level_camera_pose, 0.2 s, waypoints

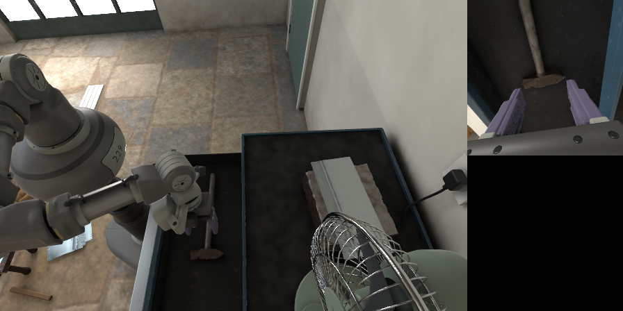R -139 671 235, 9 98 -20, 100 -9 -2, 63. Camera 1647, -7 82 57, 100 8 0
R465668309509598480600491498063

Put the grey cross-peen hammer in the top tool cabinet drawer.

R465653309508598481600492498070
